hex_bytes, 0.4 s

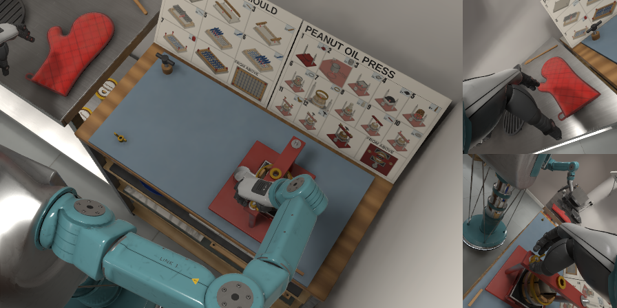R 42 1158 353, 1 100 -1, -83 1 56, 23, tips 12 27 125, 23 65 125, 7 66 125. L -585 1195 787, 0 100 0, -42 0 -91, 96, tips 15 12 123, 21 -106 124, 4 -106 125. Base. Camera 1387, -1 92 38, 100 1 0

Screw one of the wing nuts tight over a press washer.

7F78158027FE7FDBBBCAA8148067EF800800800800800800800800800800800800000800800800800800800800800800800800800
